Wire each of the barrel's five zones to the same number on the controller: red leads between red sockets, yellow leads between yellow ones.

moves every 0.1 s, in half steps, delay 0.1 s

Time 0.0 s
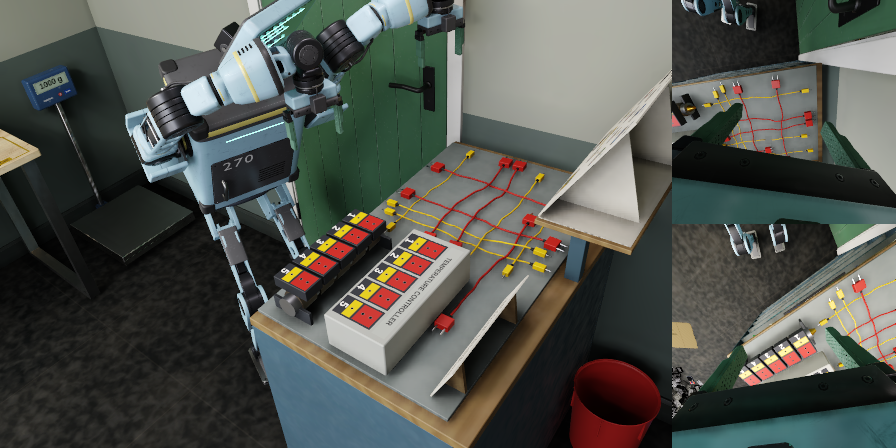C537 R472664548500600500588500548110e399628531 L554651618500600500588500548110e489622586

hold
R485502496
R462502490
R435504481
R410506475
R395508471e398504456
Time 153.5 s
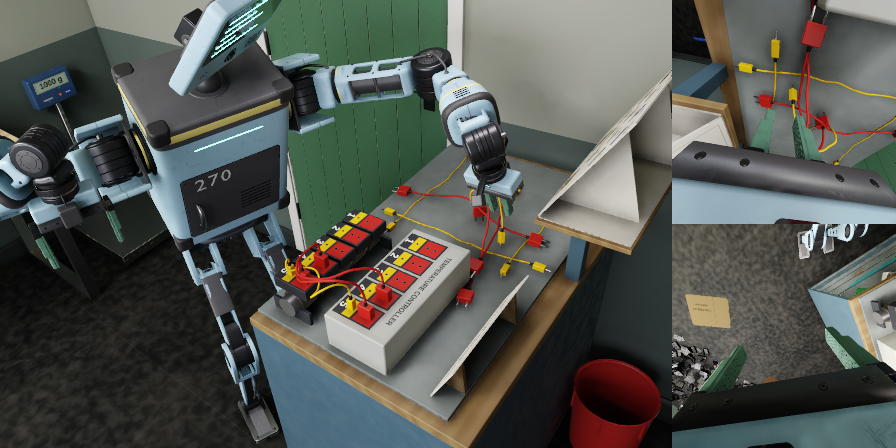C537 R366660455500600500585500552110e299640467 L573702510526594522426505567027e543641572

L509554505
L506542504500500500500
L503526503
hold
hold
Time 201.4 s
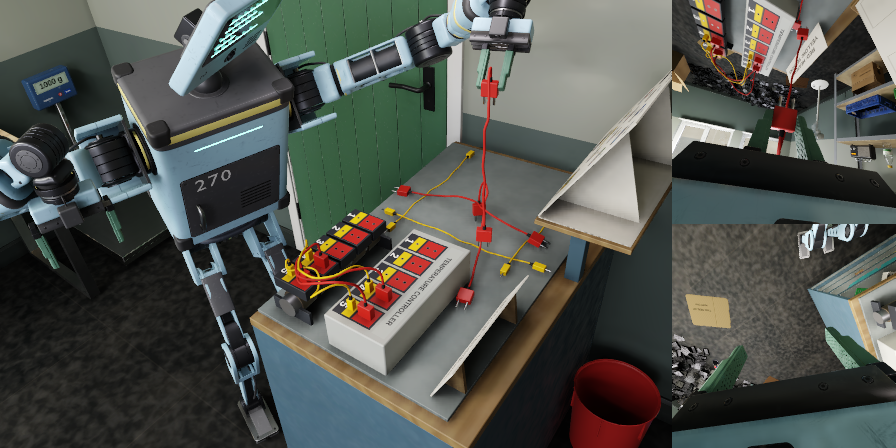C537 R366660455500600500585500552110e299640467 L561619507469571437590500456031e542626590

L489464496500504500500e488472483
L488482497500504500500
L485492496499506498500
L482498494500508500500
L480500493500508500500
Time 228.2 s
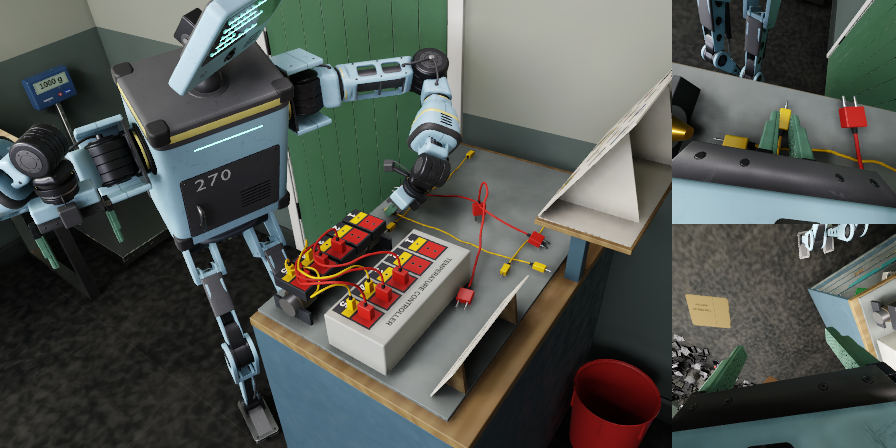C537 R366660455500600500585500552110e299640467 L511729560453579539565500576014e545654609

hold
L500492500
L500482500499500498500
L502464499497504497500
L506448498495508493500
L510436498488514488500
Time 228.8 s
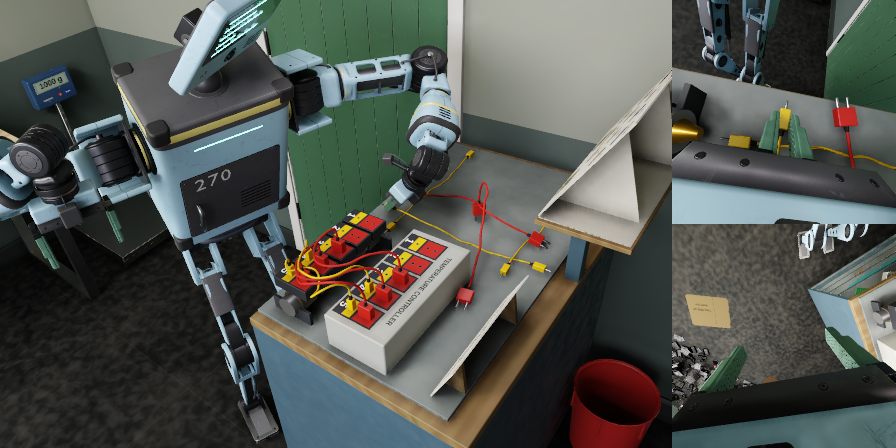C537 R366660455500600500585500552110e299640467 L512722560457582539567500574014e544653612

L514428496481520482500
L520426496475528476500
L524424494467536473500
L527424493460540472500
L530424494453542472500
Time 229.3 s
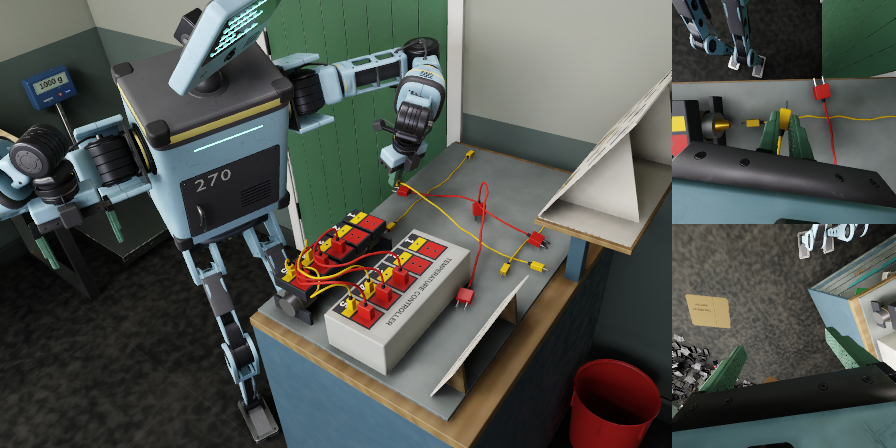C537 R366660455500600501585500552110e299640467 L518701559487597521586501552014e541649623

L532426493449544476500
L532426493447546479500
Re499500498 L531426491445544484500e454544574
L531424491443544490500e449558570
L531424491443546494500e451560558
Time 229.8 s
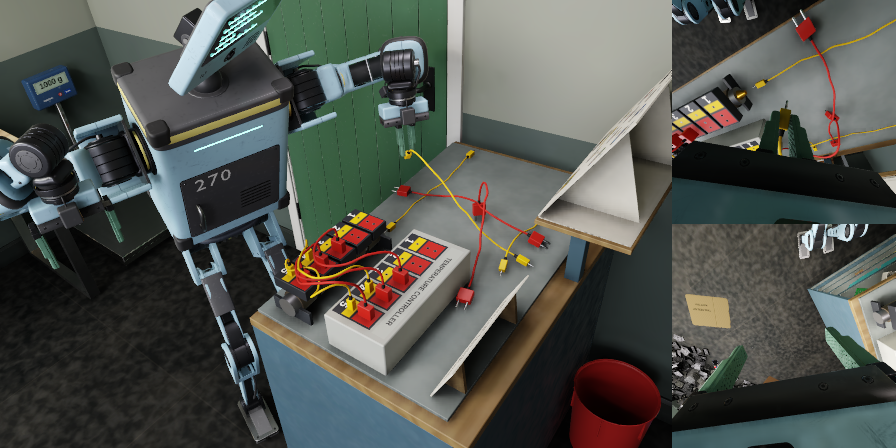C537 R366660455500600501585500552110e299640467 L526682557503597476599501516014e532655640

L531426491445546498500
L529426492447542503500e467530529
L527424493453538507500
L522426495462532508500
L517426495470524506500
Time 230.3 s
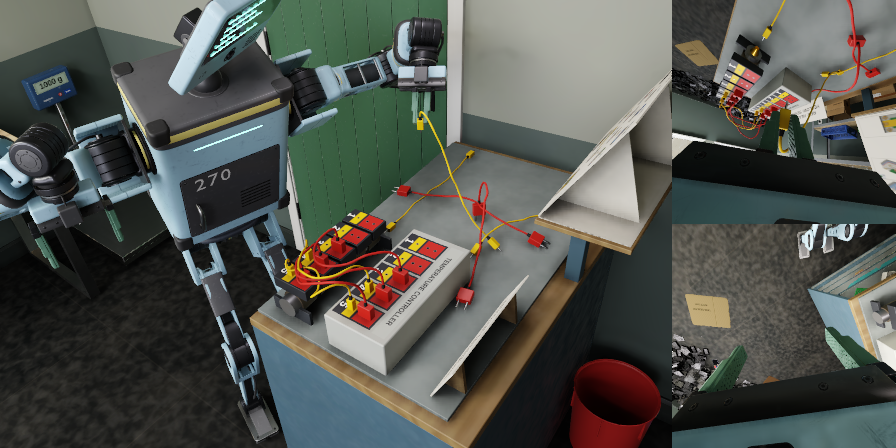C537 R366660455500600500585500552110e299640467 L534659555481571433596500474014e523666650

L511426495480516504500e518476486
L506426493489510505500e522468484
L502426490494506502500e530464470
L502424484498504501500
L505426476500504500500
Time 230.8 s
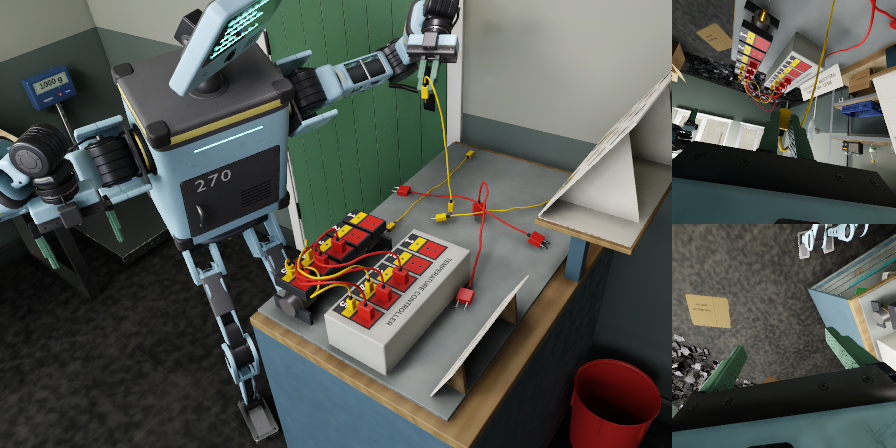C537 R366660455499600500585500552110e299640467 L536638553472563428593500464014e530657643

L506424469500504500500
L509424459500506500500
L510428452500508500500
L510436443500510500500
L514446435500510500500
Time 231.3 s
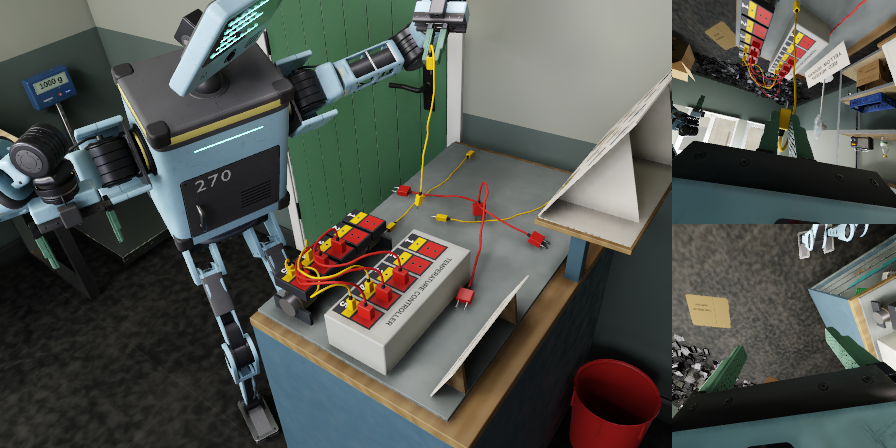C537 R366660455499600500585500552110e299640467 L538618541467564430590500457014e539642626

L515464428498512501500
L517480423497514499500
L518492420499514498500
L515498419500512500500
L513500425500510500500
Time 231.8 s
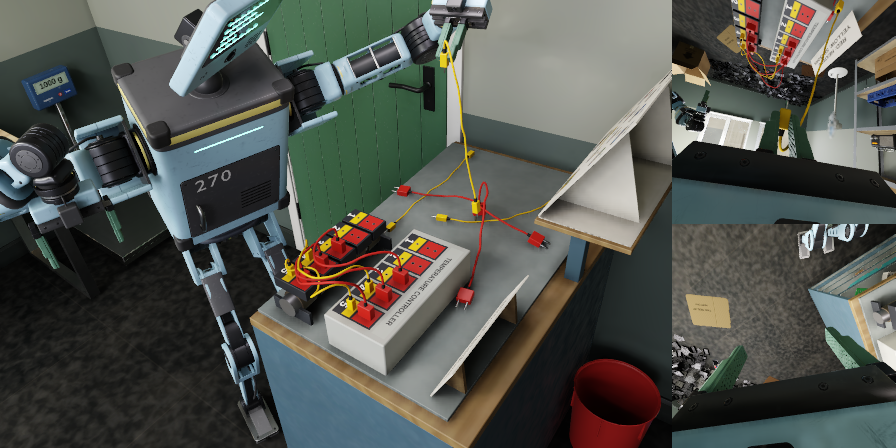C537 R366660455499600500585500552110e299640467 L543612520458563435584500446014e543631605

L513500434500510500500e500476439
L512500442500510500500e496478445
L511500450497508499500e497482451
L510502459499506498500
L507498466500506500500
